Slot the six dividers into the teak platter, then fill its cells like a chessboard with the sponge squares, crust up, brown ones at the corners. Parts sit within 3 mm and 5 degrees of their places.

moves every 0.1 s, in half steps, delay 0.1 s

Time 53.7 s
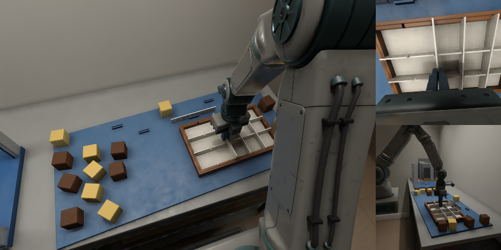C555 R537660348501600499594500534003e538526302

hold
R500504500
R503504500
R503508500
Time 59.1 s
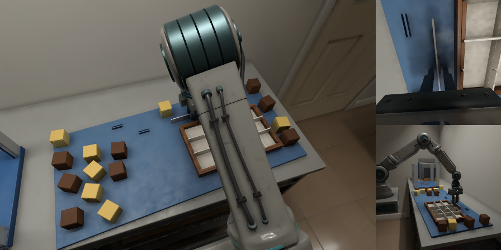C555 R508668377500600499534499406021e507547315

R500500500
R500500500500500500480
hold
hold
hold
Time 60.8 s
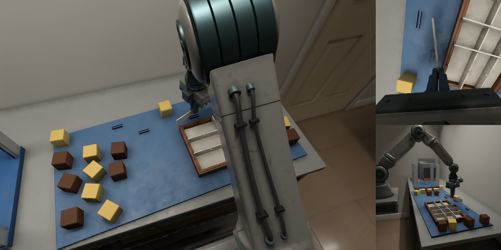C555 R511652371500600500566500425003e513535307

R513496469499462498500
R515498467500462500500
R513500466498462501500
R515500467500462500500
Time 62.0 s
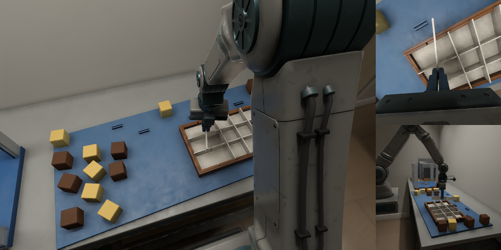C555 R520652350500600500600500500003e526524298

R513506469500462500500
R512508470500464500500
R509510477500470500500
R506512485500480500500
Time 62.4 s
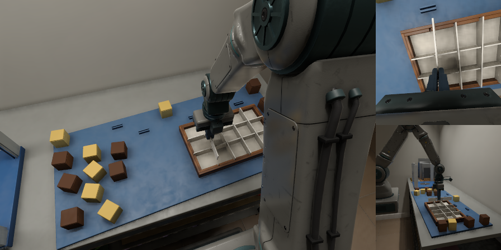C555 R523653344500600500596500527003e530522295

R503508495500490500500
hold
hold
hold
R500508500
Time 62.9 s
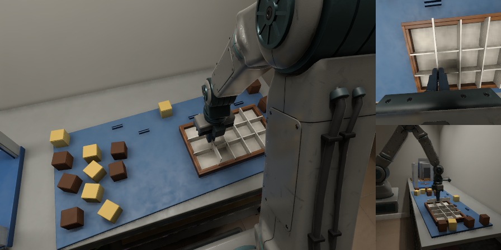C555 R523655343500600500594500533003e531522296

R500516500
R500522500
R500522500
R500518500
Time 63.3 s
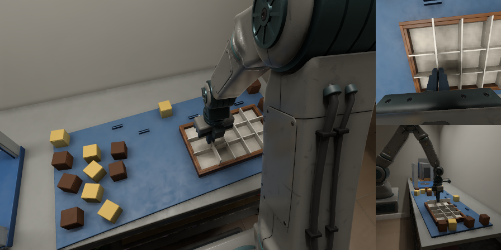C555 R523657343500600500594500533003e531523298

R500514500
R498508501
R497504500
R496506498
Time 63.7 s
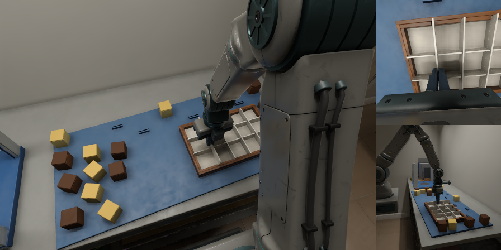C555 R523660343500600500594500533003e530525300

R493506498
R493506498
R495506497
R500504500
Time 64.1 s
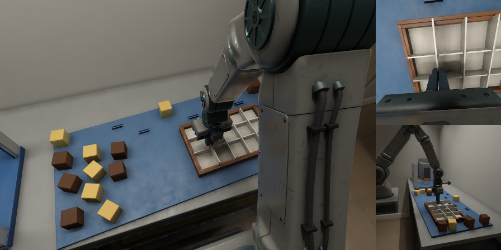C555 R522661343500600500594500533003e530525300

R503504500
R503510500
R503512500
R500512500
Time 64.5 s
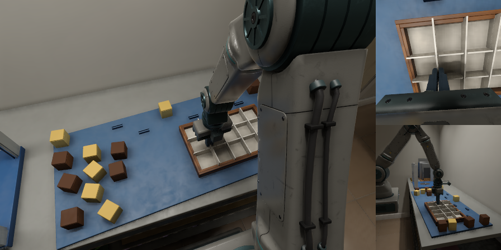C555 R523662343500600500594500533003e530526301

R500510500
R500508500
hold
hold
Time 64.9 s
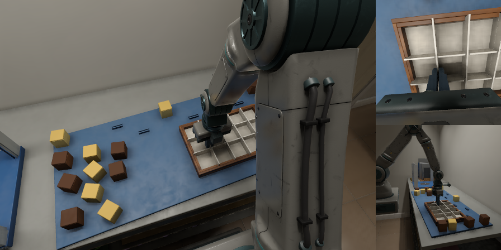C555 R523664343500600500594500533003e530527303

R500500500500498500512
hold
hold
hold
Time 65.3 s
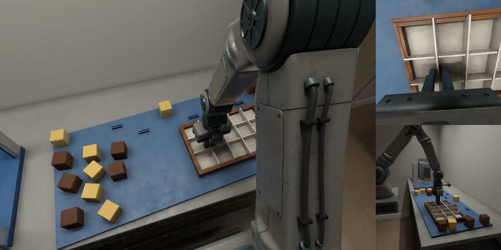C555 R523664343500600500594500534014e530527303

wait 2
R500476500
R501450502
R508420506500498500500
R521408516500498500540
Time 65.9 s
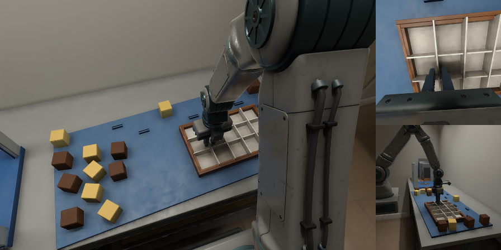C555 R523661343500600500594500534015e530524299

R549428538500498500500
R577462556500496500500
R593488569
R595498572497496500500
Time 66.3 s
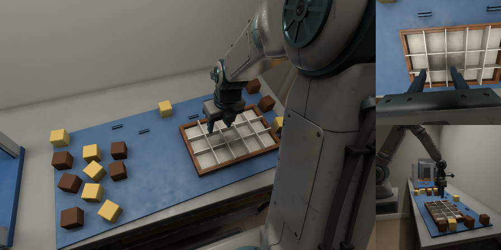C555 R532645350500600501593500536055e536520292

R594500571499496498500
R594502573500494500500
R594500571
R594500571500496500500
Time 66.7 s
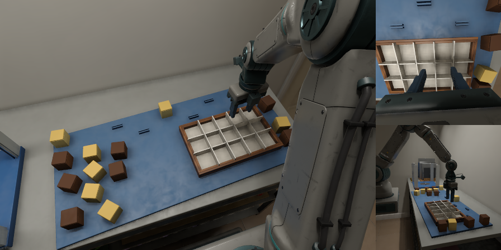C555 R551645365499600499592501539055e546526301

R592502572502496499500
R592506572502496499500
R590518569500496500500
R582532562500496500500
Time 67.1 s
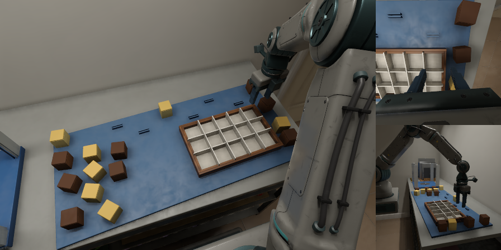C555 R571645380499600499591501542055e556536310

R555544543502496499500
R528546521
R506530508502498499500
R501512502
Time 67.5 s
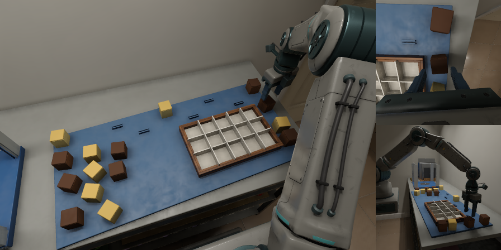C555 R583653390499600499590501544055e563547318

hold
hold
hold
hold
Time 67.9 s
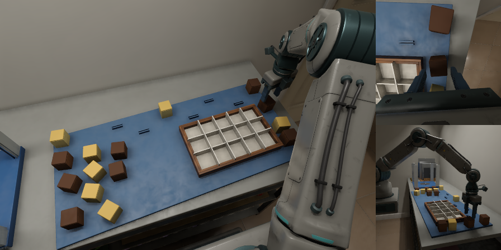C555 R583655390499600500590501544055e563548319

R500518500500500500497
R501536502
R501542502
R500534500500500500497
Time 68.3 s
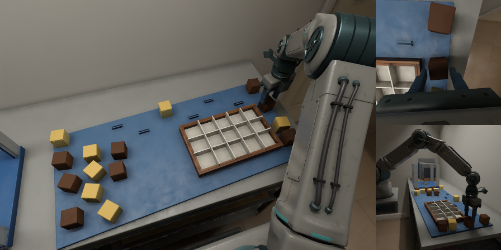C555 R583659390499600499590501544052e563550320

R499518498
R499508498500500500497
R500500500
R500500500500500500497
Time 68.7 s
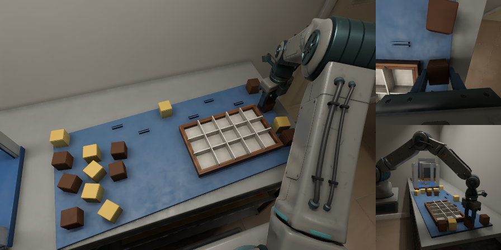C555 R583663390499600499590501544046e564553322

hold
R500500500500500500497
R500496500
R500482500
R499464498500500500497
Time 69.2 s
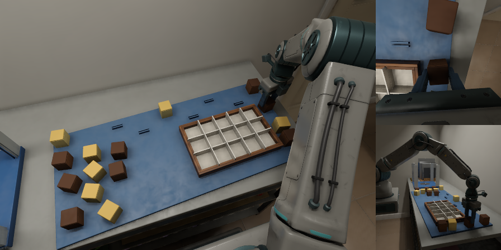C555 R583663390499600499590501544042e564553322

R493438495500502500500
R487422490500506500500
R467424475500508500497
R447440461500510500500
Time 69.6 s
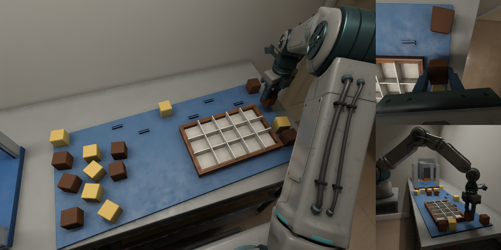C555 R582651389500600500590501543040e562546318

R432466452500512500500
R431490450500512500500
R444508460498508501497
R462512472498504501500
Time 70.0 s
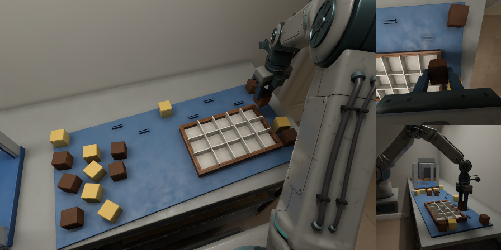C555 R570643380500600500594500535039e554534309

R481508487
hold
hold
R500500500
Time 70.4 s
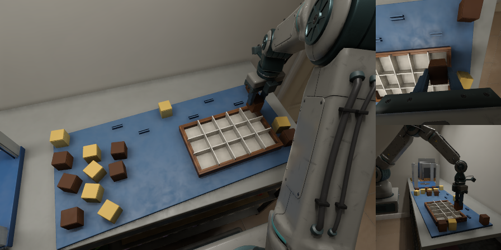C555 R564645376499600499594501534038e552532308

R500504500
R499520498
R500538500
R500554500
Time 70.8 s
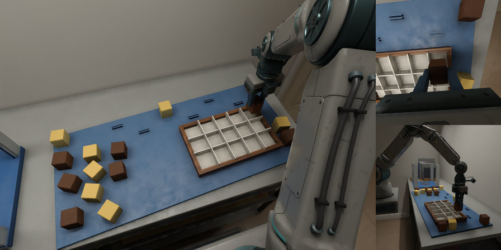C555 R564648376499600499594501534038e552533309

R500558500
R500548500
R500530500502502499509
R500514500
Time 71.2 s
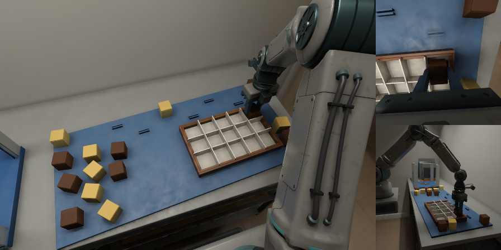C555 R564658376499600499594501534038e553538314

R500504500500500500500
R500500500
hold
hold
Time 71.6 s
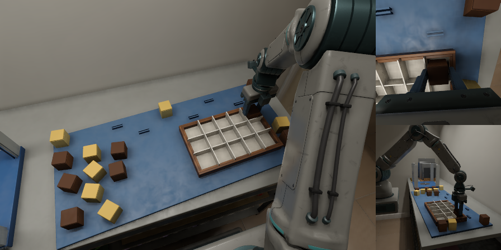C555 R564659376499600499594501533047e553539315

R500480500
R502456499
R506426498500502500500
R513412494500504500507
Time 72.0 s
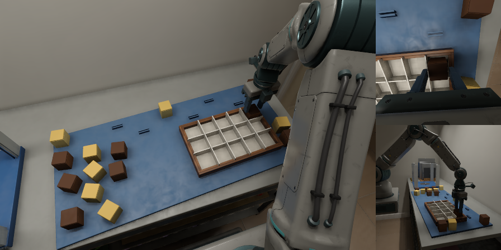C555 R565653376499600499594501533047e552537313

R542422481500510500500
R572448467500516500500
R592482458498520501500
R595508458498520501500
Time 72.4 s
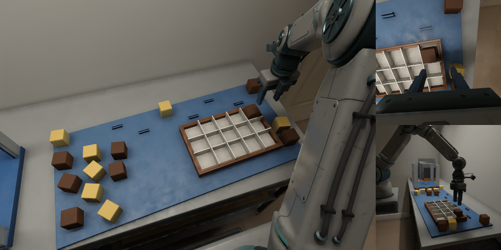C555 R575639372500600500597500525054e554529304

R581544463500520500500
R560568472500520500500
R534570485499516498500
R515554493499510498500
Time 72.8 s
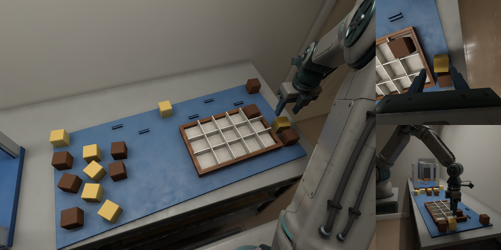C555 R590649365499600499599501511054e562532304

R503528497
R502510499500502500500
R500500500
hold
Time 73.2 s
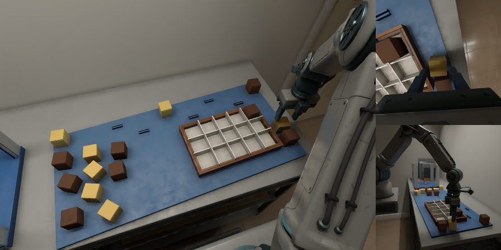C555 R591655364499600499600501507054e564535307

hold
hold
R500518500500500500497
R500536503
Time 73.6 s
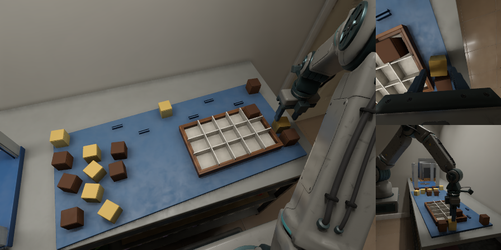C555 R591655364499600499600501507054e564535307

R500542503500498500497
R500534500
R499520498502500499497
R500506500
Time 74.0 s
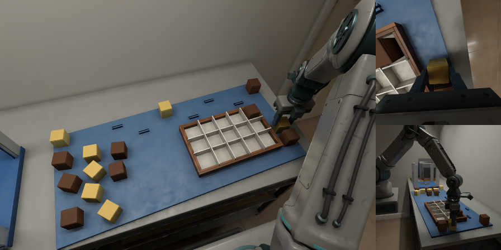C555 R591663364499600499600501508045e565539311

R500500500500500500497
hold
R500500500500500500497
hold
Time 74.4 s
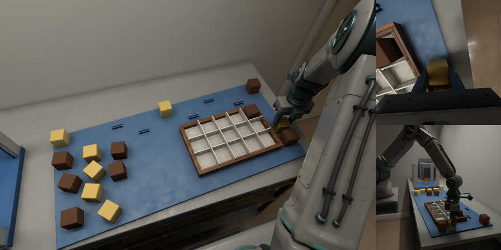C555 R591663364499600499600501508043e565540311

R500496500500500500497
R500484500
R500466500
R494440499500494500497
R483424498500488500500
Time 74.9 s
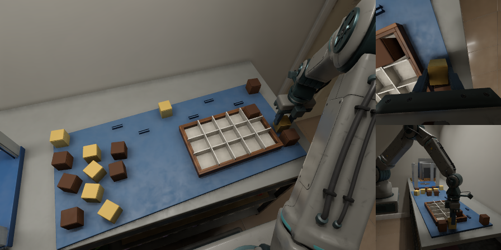C555 R591659364499600499600501508041e565538310

R461424496500482500500
R439440495500478500500
R422466494500478500500
R420490493500478500497
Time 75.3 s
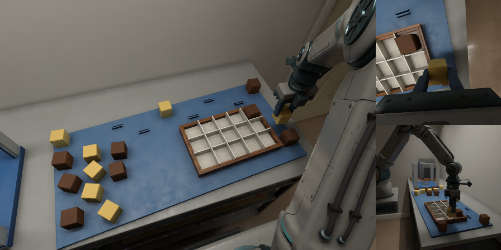C555 R584645364500600500598500520039e559529302

R434506495500482500500
R453510497498488501500
R479508499498494501500
hold
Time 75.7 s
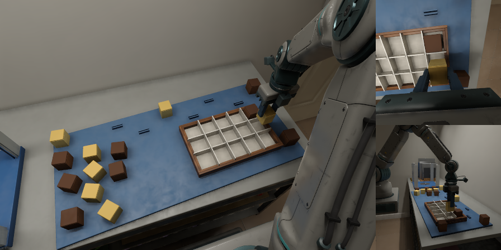C555 R570645363500600499595500532038e554526300

R500500500
hold
R500502500
R500520500
R500540500
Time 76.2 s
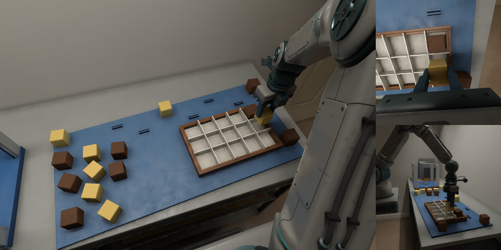C555 R569645363499600499594501533038e553527301

R500554500
R500558500
R500546500502500499500
R500530500502500499509
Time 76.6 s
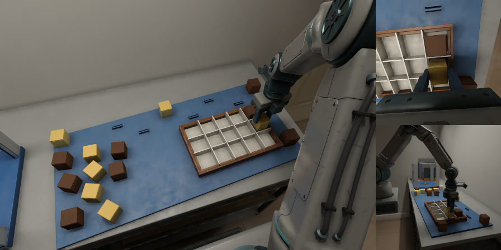C555 R569655363499600499594501533038e555531306

R500514500
hold
hold
hold
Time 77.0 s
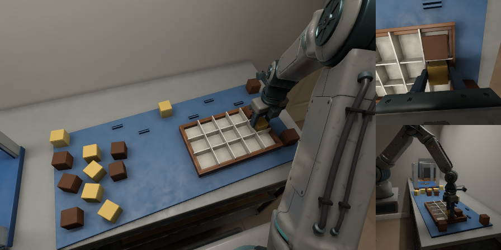C555 R569659363500600499594500533047e555533308

hold
R500482500
R500462500
R503436497
R511422494
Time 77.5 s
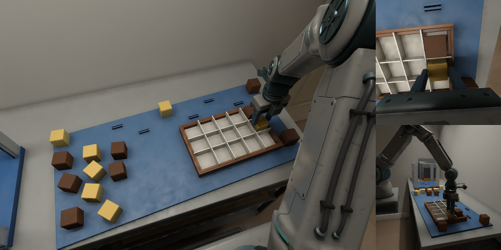C555 R569654363500600499594500533047e555531306

R539432484500504500500
R568458473500508500503
R586486466498508501500
R587506465498508501500
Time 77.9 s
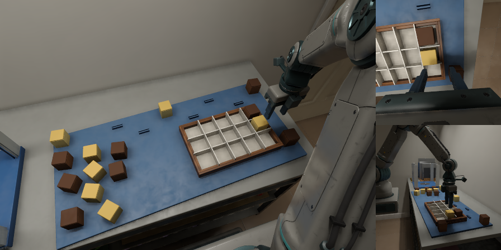C555 R579642359500600500595500530050e556525298

R576532469500508500500
R559554475500506500500
R534556485500504500500
R516544495500504500500
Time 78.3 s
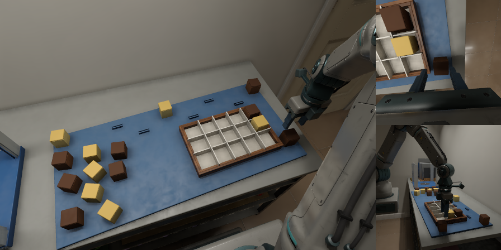C555 R593650353499600499597501525050e564528298

R504524499
R500510500
hold
hold
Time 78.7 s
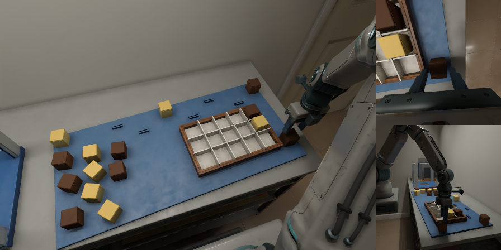C555 R595654352499600499597501524050e567531301

hold
R500518500
R500536500
R500542500
